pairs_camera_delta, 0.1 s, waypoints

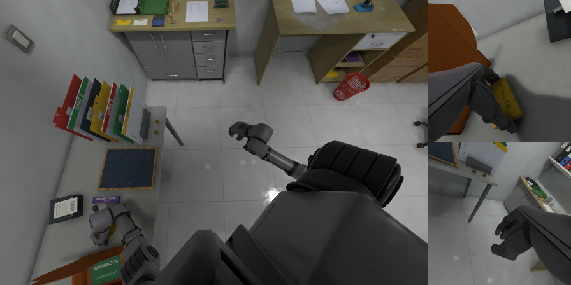R 120 -35 815, 0 32 95, -73 -65 22, 20, tips 15 29 124, 22 65 125, 5 64 125, -12 65 122, -32 66 110. L -571 468 779, -1 33 94, 61 -75 27, 92, tips 15 9 124, 25 -97 126, 5 -100 125, -15 -97 122, -38 -94 107. Base. Camera 901, 0 -32 -95

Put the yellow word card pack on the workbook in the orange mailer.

R: grip=-1 index index_x=+0 index_y=+0 index_z=+0 middle middle_x=+0 middle_y=+0 middle_z=+0 ring ring_x=+0 ring_y=+0 ring_z=+0 little little_x=+0 little_y=+0 little_z=+0 | L: position x=+0 y=-1 z=-4 rotation rx=+0.0 ry=+0.3 rz=+0.2 grip=-16 thumb thumb_x=+0 thumb_y=-21 thumb_z=+4 index index_x=-1 index_y=+13 index_z=+1 middle middle_x=+0 middle_y=+4 middle_z=+1 ring ring_x=+0 ring_y=+2 ring_z=+0 little little_x=+0 little_y=+0 little_z=+0 | base forward=+0 left=+0 turn_left=+0.0
